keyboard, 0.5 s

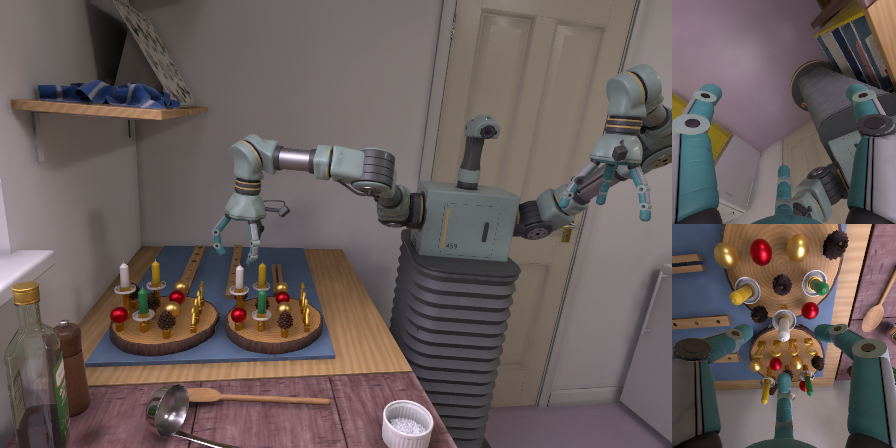R -200 350 941, -7 100 1, -41 -2 -91, 78, tips 0 -48 146, 40 24 147, -40 23 146. L 585 150 859, 0 100 0, -100 0 1, 142, tips 0 82 147, 71 -41 147, -71 -41 147. Base. Camera 568, 2 27 96, 100 -8 0

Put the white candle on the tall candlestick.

R> d84 r76 w15 l2 z2 L> d1
